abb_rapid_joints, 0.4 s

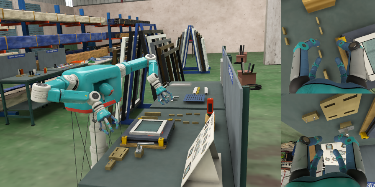R joints 56 85 -67 133 48 -63 29, 445 -342 176, 58 -2 -81, 59 70 40, 44, tips 0 -29 123, 28 0 123, 0 29 123, -29 0 123. L joints 76 88 -91 134 -134 55 36, 440 342 177, 58 0 -82, 58 -70 41, 60, tips 0 37 123, 36 0 123, 0 -37 123, -37 0 123. Torso joints 531. Base. Camera 1405 -1440 712, -55 81 -22, 83 55 -5
T_ROB_R: MoveAbsJ [55.6,85.4,-66.8,132.7,47.6,-63.1,29.3], vmax, fine, tool0;
T_ROB_R: g_MoveTo 44.3;
T_ROB_R: Set_thumb [0.0,-28.8,122.9];
T_ROB_R: Set_index [28.5,0.0,123.1];
T_ROB_R: Set_middle [0.0,28.9,123.2];
T_ROB_R: Set_ring [-28.8,0.0,123.1];
T_ROB_L: MoveAbsJ [75.7,88.3,-91.1,133.8,-133.8,55.2,35.8], vmax, fine, tool0;
T_ROB_L: g_MoveTo 60.1;
T_ROB_L: Set_thumb [0.0,36.8,123.3];
T_ROB_L: Set_index [36.5,0.0,123.0];
T_ROB_L: Set_middle [0.0,-36.7,123.0];
T_ROB_L: Set_ring [-36.8,0.0,123.2];
Set_torso [530.8];
Set_base [0.0,0.0,0.0];

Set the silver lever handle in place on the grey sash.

T_ROB_R: MoveAbsJ [55.5,85.7,-66.7,132.7,47.7,-62.9,29.2], vmax, fine, tool0;
T_ROB_R: g_MoveTo 43.9;
T_ROB_R: Set_thumb [0.0,-29.0,123.0];
T_ROB_R: Set_index [28.4,0.0,123.2];
T_ROB_R: Set_middle [0.0,28.9,122.7];
T_ROB_R: Set_ring [-28.3,0.0,123.4];
T_ROB_L: MoveAbsJ [75.8,88.0,-91.0,133.7,-133.7,55.4,35.9], vmax, fine, tool0;
T_ROB_L: g_MoveTo 60.5;
T_ROB_L: Set_thumb [0.0,36.6,123.3];
T_ROB_L: Set_index [36.8,0.0,123.0];
T_ROB_L: Set_middle [0.0,-36.6,122.9];
T_ROB_L: Set_ring [-37.8,0.0,123.3];
Set_base [2.2,-1.0,1.3];
